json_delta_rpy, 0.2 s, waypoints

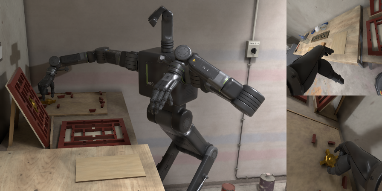R 322 -674 896, 0 0 -100, 93 36 0, 41, tips 15 8 124, 15 86 125, 6 44 74, -10 40 66, -21 39 60. L 337 253 1082, 0 0 -100, -100 0 0, 96, tips 15 12 123, 21 -106 124, 4 -106 125, -13 -107 122, -28 -104 102. Base. Camera 1240 1021 1497, -69 -66 -30, -70 72 2

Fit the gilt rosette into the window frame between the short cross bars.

{"right": {"position": {"x": 0.5, "y": 0.0, "z": -8.1}, "grip": 0.35, "thumb": {"thumb_x": 0.0, "thumb_y": 6.0, "thumb_z": 0.0}, "index": {"index_x": 0.0, "index_y": -5.0, "index_z": 0.0}, "middle": {"middle_x": 0.3, "middle_y": 0.0, "middle_z": 0.2}, "ring": {"ring_x": 0.0, "ring_y": -0.4, "ring_z": -0.2}, "little": {"little_x": 0.3, "little_y": 0.3, "little_z": 0.2}}, "left": {"position": {"x": 0.0, "y": -0.3, "z": 0.1}}, "base": {"forward": 0.1, "left": 0.0, "turn_left": 0.0}}
